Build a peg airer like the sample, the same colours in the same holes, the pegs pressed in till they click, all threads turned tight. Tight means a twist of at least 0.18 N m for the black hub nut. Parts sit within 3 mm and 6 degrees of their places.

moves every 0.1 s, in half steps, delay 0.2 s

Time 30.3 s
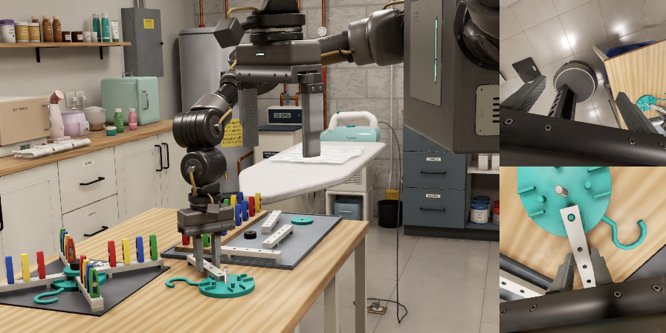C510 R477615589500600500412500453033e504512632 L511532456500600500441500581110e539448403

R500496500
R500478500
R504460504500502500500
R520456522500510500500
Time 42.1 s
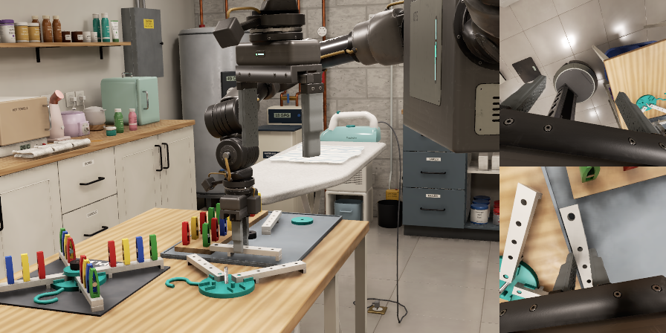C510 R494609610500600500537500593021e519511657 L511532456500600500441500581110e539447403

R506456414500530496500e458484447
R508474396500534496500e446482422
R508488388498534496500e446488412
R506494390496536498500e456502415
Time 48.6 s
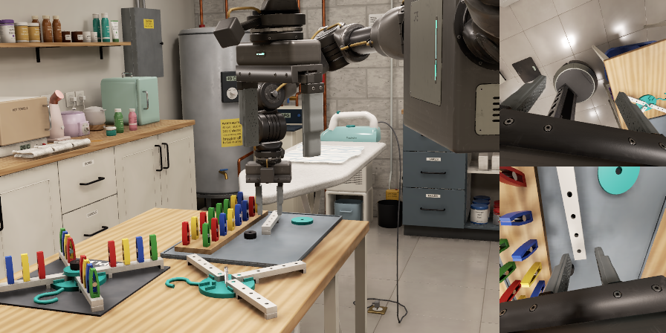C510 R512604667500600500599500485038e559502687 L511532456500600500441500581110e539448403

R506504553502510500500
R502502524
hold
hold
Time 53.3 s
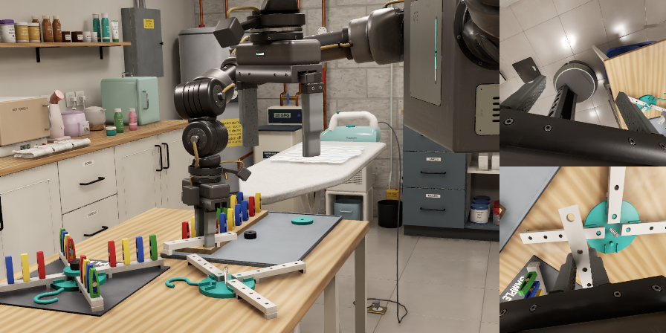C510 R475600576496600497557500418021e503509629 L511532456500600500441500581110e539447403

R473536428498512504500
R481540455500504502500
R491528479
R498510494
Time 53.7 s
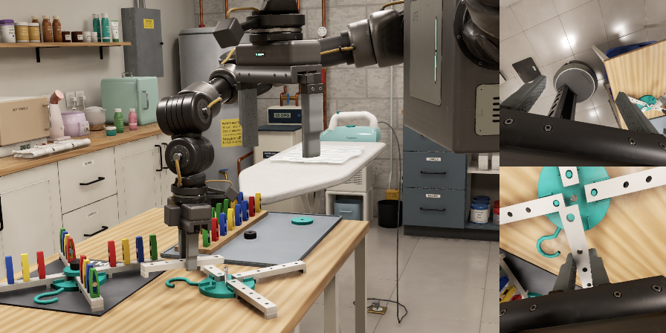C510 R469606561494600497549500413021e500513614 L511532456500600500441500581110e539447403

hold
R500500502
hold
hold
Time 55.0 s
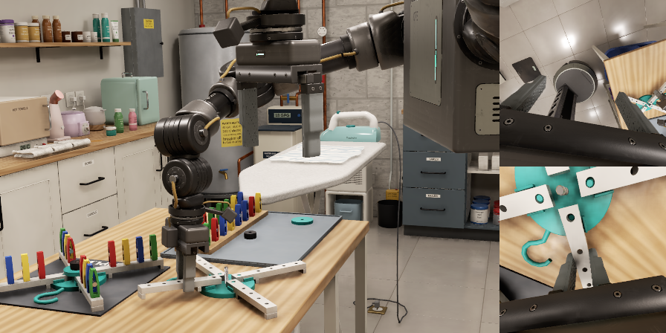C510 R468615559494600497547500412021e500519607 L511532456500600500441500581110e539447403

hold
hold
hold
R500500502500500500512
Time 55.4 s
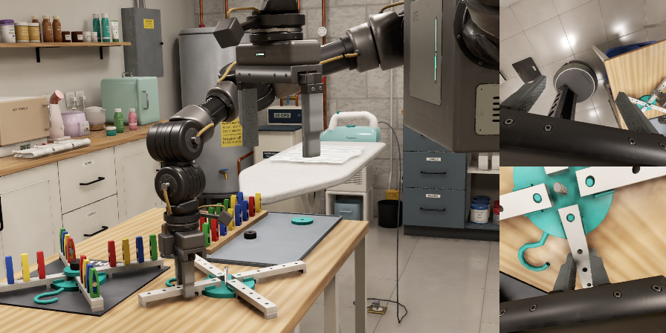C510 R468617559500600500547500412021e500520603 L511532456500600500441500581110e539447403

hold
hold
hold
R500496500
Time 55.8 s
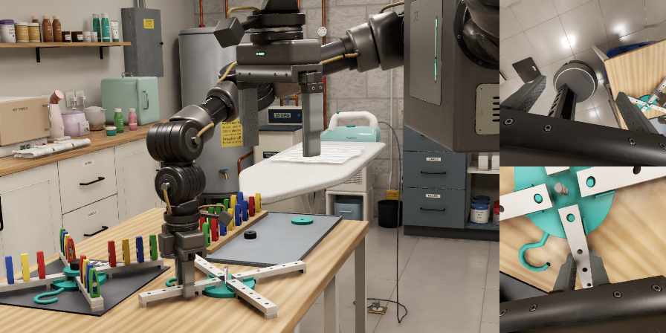C510 R468617560500600500547500412030e500520603 L511532456500600500441500581110e539447403

R500478500
R502458504
R514446525500494500500
R528446552500486500540
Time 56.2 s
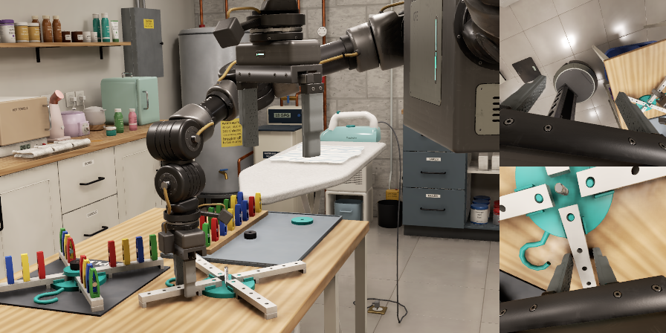C510 R468614560500600500547500412033e499517605 L511532456500600500441500581110e539447403

R540458577500476500540
R546472590500468500540e517470599
R549482594500466498540e527474602
R551486596500464498540e533476601
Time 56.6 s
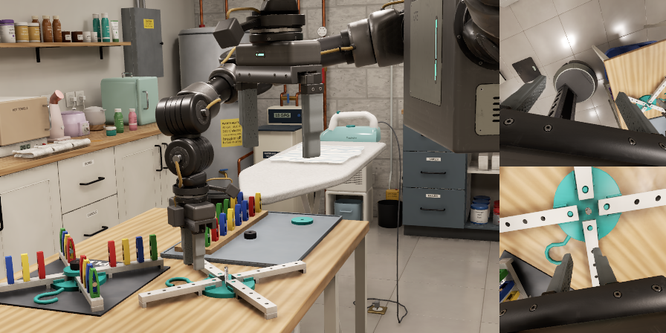C510 R474604572499600500559501419033e501511624 L511532456500600500441500581110e539448403

R551492596500464498540
R551494594500464498534
R551496596500464500500
R551498596500464500500
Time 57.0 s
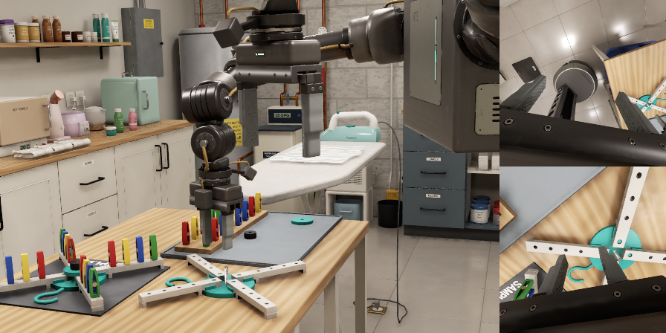C510 R485601592500600500578500437064e510507645 L511532456500600500441500581110e539448403

R549498596500466500500
R551498596500464498500
R551500594502464498500e569486573
R549500594502464500500e571482567
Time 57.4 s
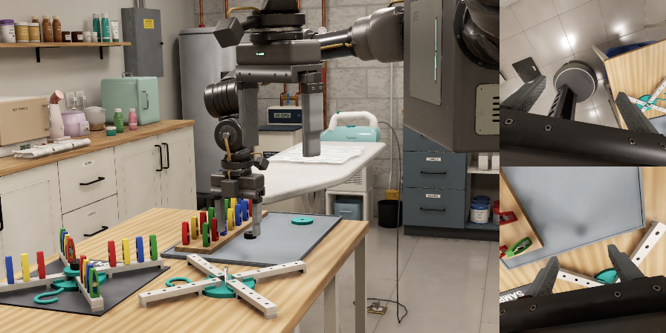C510 R496600613499600500592500460076e523505663 L511532456500600500441500581110e539447403

R549500596500466500500
R551500596500466500500
R549500594500464500500
R549502594500464500500
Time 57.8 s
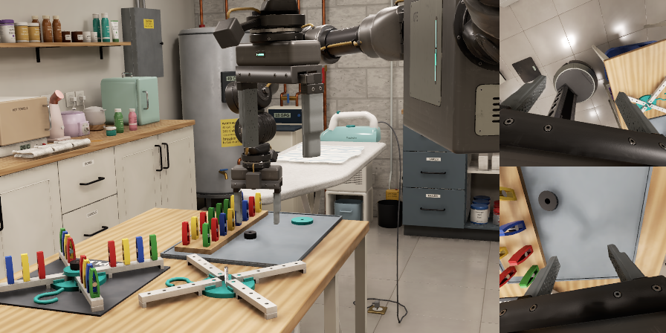C510 R507600633500600500599500485076e541502678 L511532456500600500441500581110e539448403

R549504596500464500500
R551504594500464500500
R551504594502464500500
R549506594502464500500
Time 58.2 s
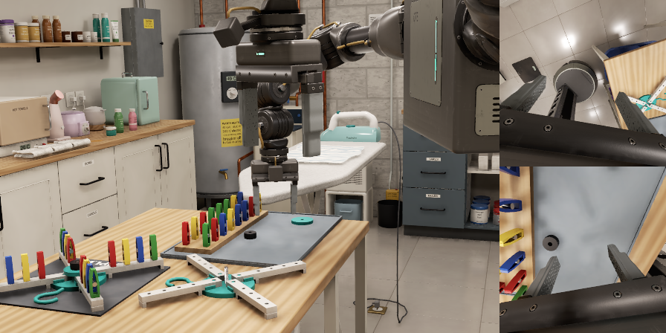C510 R517601654500600499599500512076e561501688 L511532456500600500441500581110e539448403

R549510594500464500500
R548514590500466500500
R541522575502474500500
R530526556502482500500
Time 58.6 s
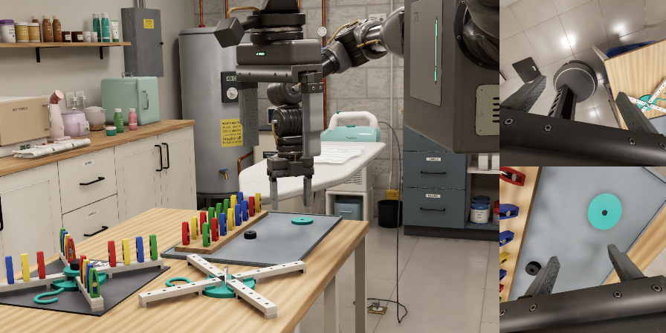C510 R528603674500600499593500537076e577500692 L511532456500600500441500581110e539448403

R516518531
hold
hold
hold
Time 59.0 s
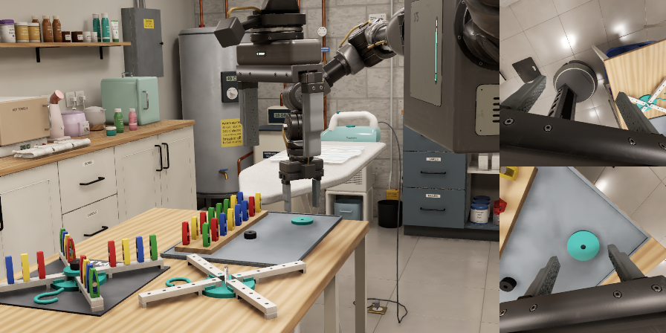C510 R533607684500600500588500547076e581500692 L511532456500600500441500581110e539448403

hold
hold
R500516500
R500532500
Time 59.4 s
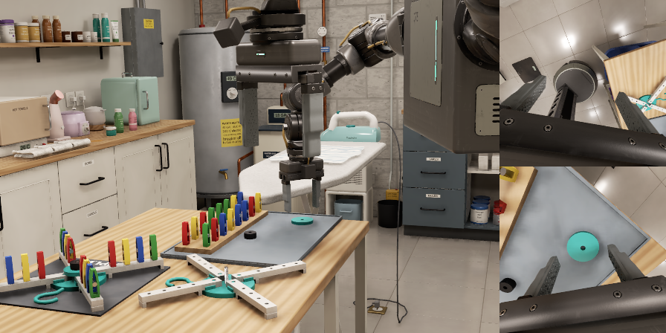C510 R533607684500600500588500547076e581500692 L511532456500600500441500581110e539448403

R500534500
R500526500
R500520498e484500499
R502514500
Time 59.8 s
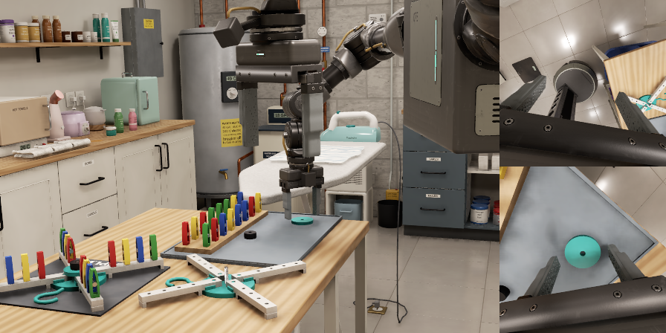C510 R533613684500600500588500547076e578502692 L511532456500600500441500581110e539448403

R500506500
hold
R500500500
R500500500500500500460
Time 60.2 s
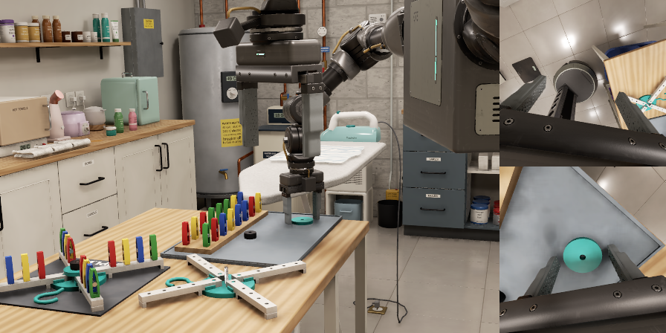C510 R533615684500600500588500547076e576502691 L511532456500600500441500581110e539447403

R500500500500500500460
R500500500500498500460
hold
R500500500500500500460
R500500500500502500490
R500500500500500500490
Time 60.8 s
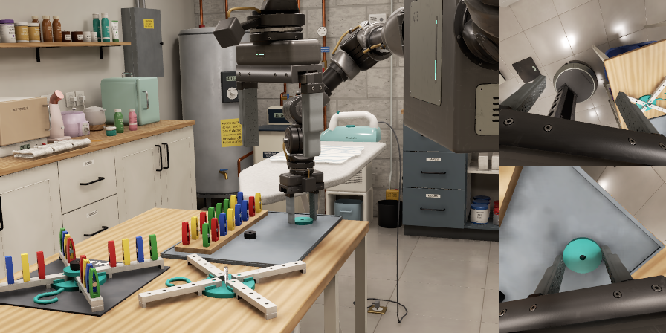C510 R533615684500600500588500548057e576502691 L511532456500600500441500581110e539447403

R500500500500500500490
hold
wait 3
R500482500
R498464494500496500500
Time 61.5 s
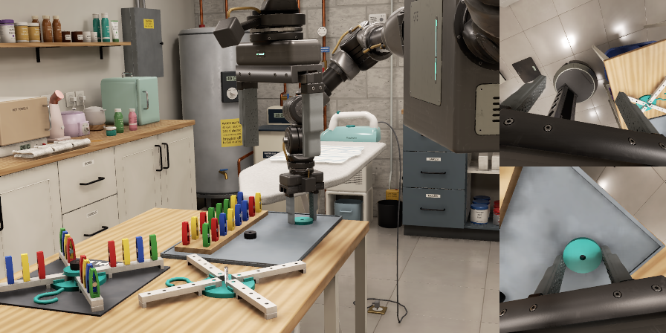C510 R533615684500600500588500547057e576502691 L511532456500600500441500581110e539447403

R486454467500484500500
R475456434500470500500
R463466407500452498500
R454476390500436498500
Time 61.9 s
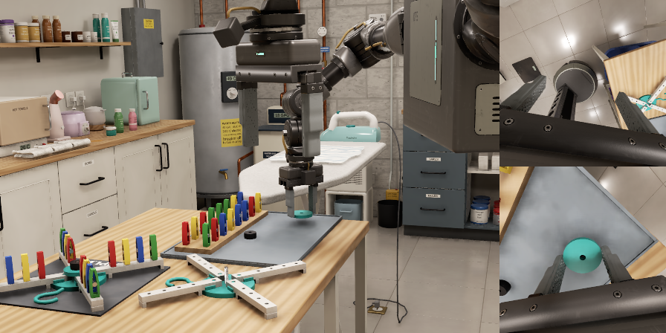C510 R532609681500600500586500552057e578500692 L511532457500600500441500581110e539447403

R450486384500430500500
R452492384498428500500e400500469
R454494384498430500500
R454494384500430500500
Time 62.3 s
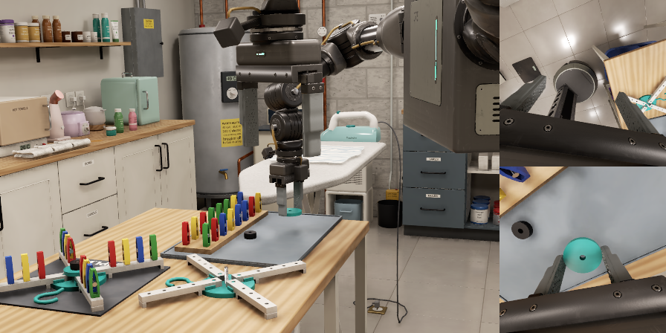C510 R522603656500600500551500586057e559500687 L511532456500600500441500581110e539447403

R455498380500428500500
R452498384500430500500
R450498382500428500500e392502420
R454500384500430500500e398502410
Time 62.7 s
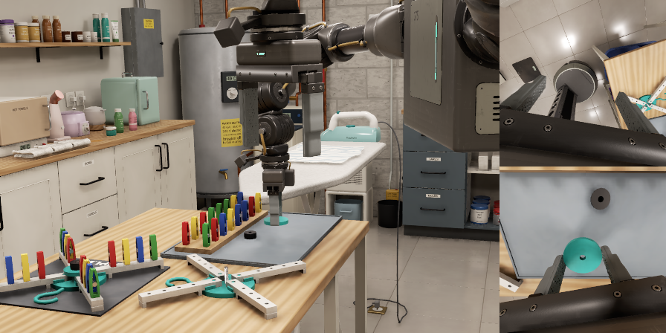C510 R513603635500600500507500600057e541502678 L511532456500600500441500581110e538447403

R452500382498430500500e405500401
R454500382498430500500
R454500384500430500500
R454500386500430500500
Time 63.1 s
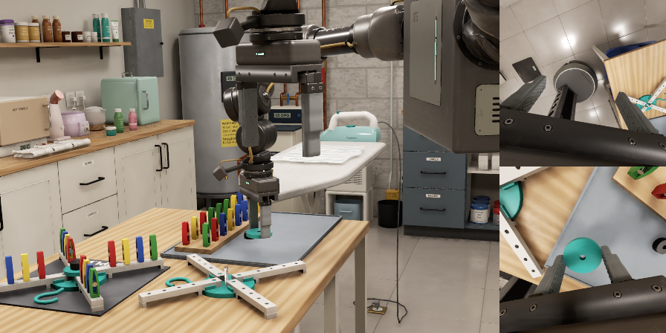C510 R502603606500600500450500586057e515502654 L511532456500600500441500581110e539447403

R452500384500430500500
R456502390500434502500
R465506409500446502500
R473508434498460500500
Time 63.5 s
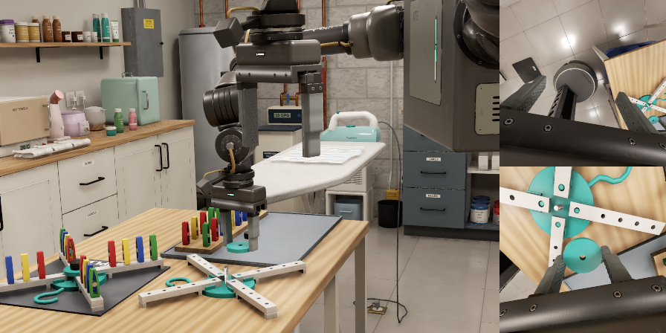C510 R492603582501600500413500550057e502503630 L511532456500600500441500581110e539447403

R486506467498478500500
R495502490
R500500502
hold
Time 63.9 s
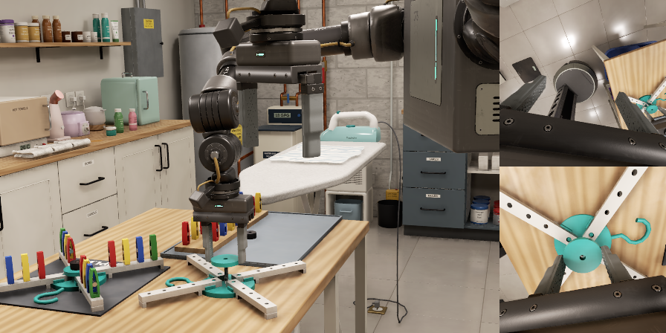C510 R487604570501600500404501527057e500504621 L511532456500600500441500581110e539447403

hold
hold
hold
R502502504
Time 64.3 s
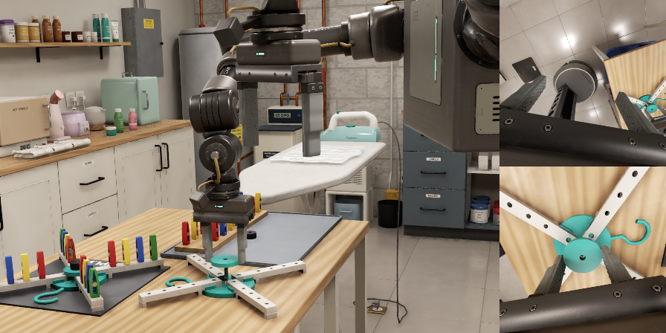C510 R487604570500600500404500527057e500504621 L511532456500600500441500581110e539447403

R502506506
R502510504
R500510500
R500510498
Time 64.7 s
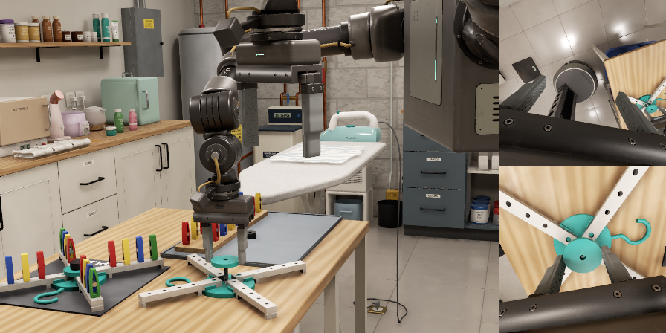C510 R487605571500600500404500527057e500504621 L511532456500600500441500581110e539447403

R500512498
R500512500
R500512502
R502510502
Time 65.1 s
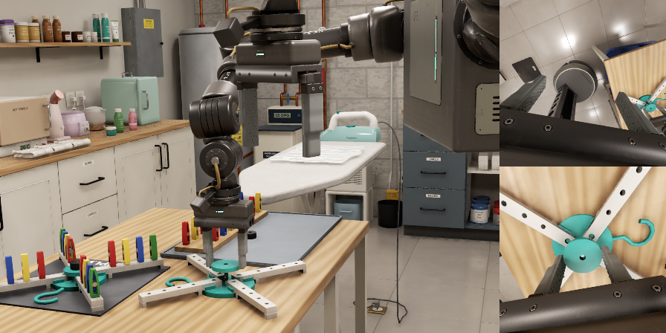C510 R487607570500600500404500527057e500506621 L511532456500600500441500581110e539447403

R502510500
R500510500
R500512500
R500510500
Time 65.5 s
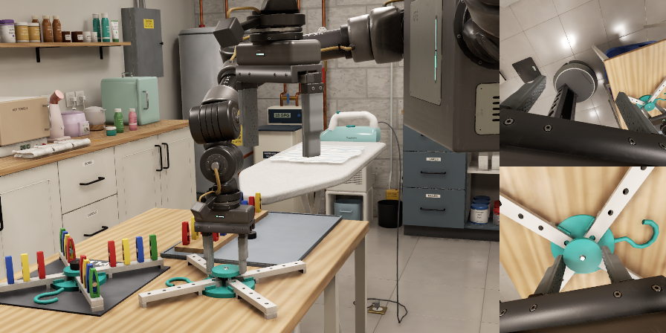C510 R488610570500600500404500527057e500508620 L511532456500600500441500581110e539447403

hold
hold
hold
R500500500502500500511
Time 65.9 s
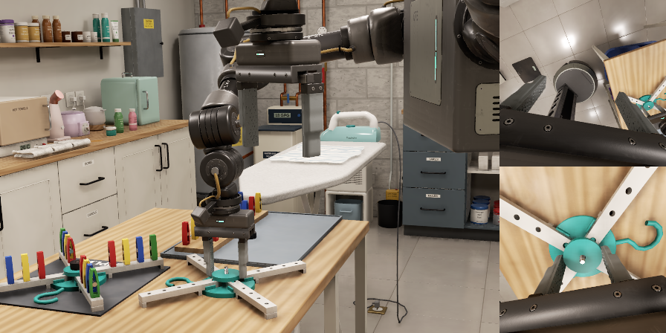C510 R487612570500600500404500527057e500509620 L511532456500600500441500581110e539447403

hold
R500500500500500500500
hold
R500492500e498488500
R500472500
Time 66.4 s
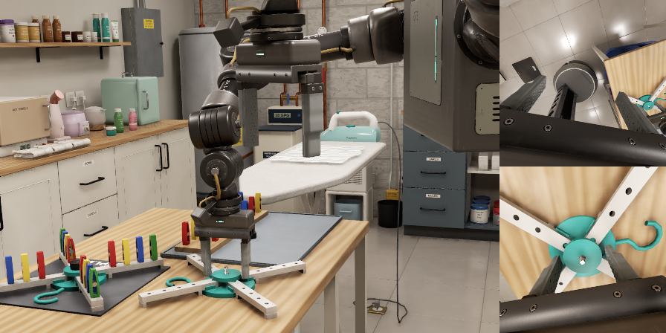C510 R487612570500600500404500527068e500509620 L511532456500600500441500581110e539447403

R503460514500504500500
R508470549500518500500
R512488583500530500478
R513496599500536500500
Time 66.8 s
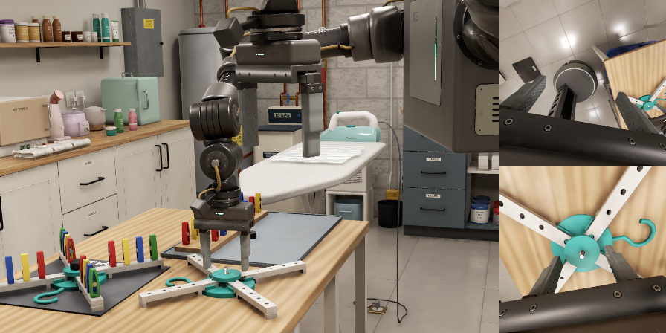C510 R488607571500600500404500528068e500505621 L511532456500600500441500581110e539447403

R515498601500536500500
R515498599500538500500
R515498597500538500500
R515500597500538500500e550490580
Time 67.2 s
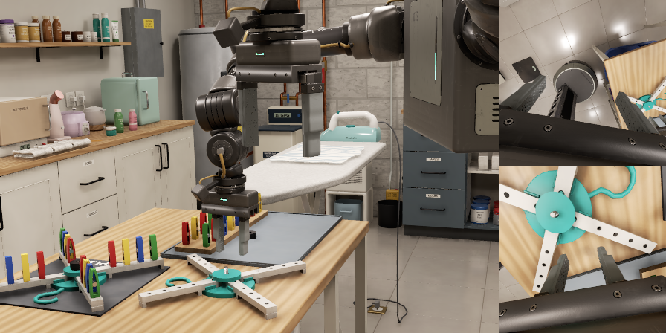C510 R491605593500600500415500553046e509503644 L511532457500600500441500581110e539447403

R515500599500536500500
R515500601500536500500
R515500601500538500500
R515500599500538500500
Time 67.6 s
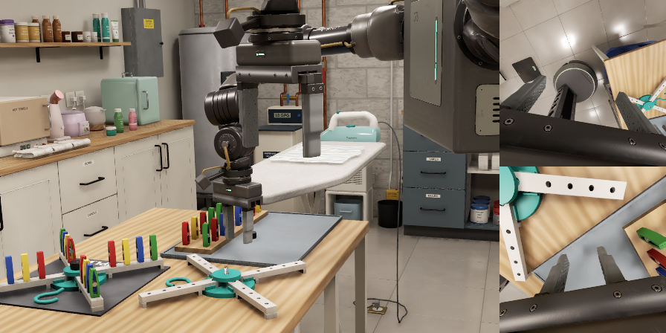C510 R493605611500600500431500572046e517502657 L511532456500600500441500581110e539448403

R515500597500536500500
R515502597500536498500
R513504593502534498500e549496538
R512504581502530500500e544492531
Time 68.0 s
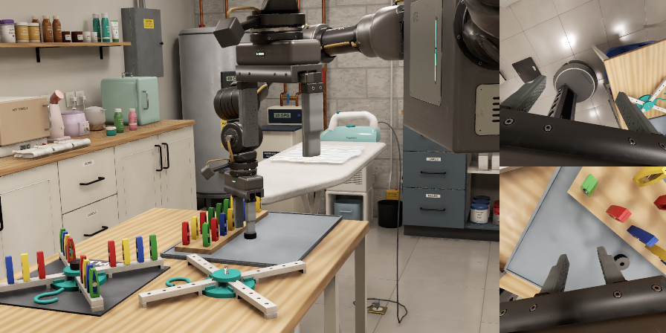C510 R497605636500600500457500590046e534502673 L511532456500600500441500581110e539448403

R508504561500522500500
R504502532500512500500
R501500508
hold
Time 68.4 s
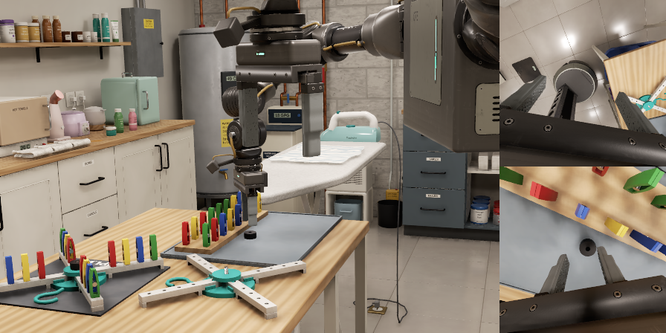C510 R499606651501600500475500597046e541501678 L511532456500600500441500581110e539447403

hold
hold
R500516500
R500532498
